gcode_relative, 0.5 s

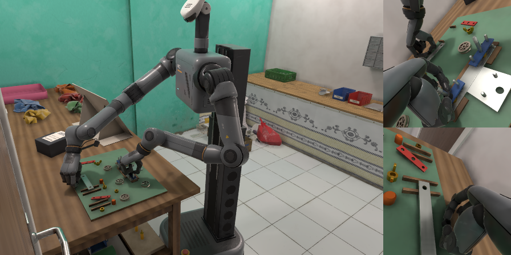R 643 77 791, 0 0 -100, 41 91 0, 1, tips 17 32 107, 25 56 109, 6 44 66, -13 41 58. L 415 101 809, 2 -1 -100, -98 20 -3, 1, tips 17 -33 107, 25 -56 109, 6 -45 63, -14 -42 57. Base. Camera 569 1180 1511, -35 -85 -40, -93 37 3

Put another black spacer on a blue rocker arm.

T1 G91 G1 X-50.8 Y-23.6 Z30.9 A0.4 B-0.1 C-6.9 S0.0
T1 M100 (middle) 0.0 1.0 -1.5
T2 G91 G1 X-0.5 Y0.3 Z1.0 A0.0 B0.0 C0.0 S2.8
T2 M100 (thumb) -1.9 8.0 3.0
T2 M100 (index) 1.0 -9.0 4.9
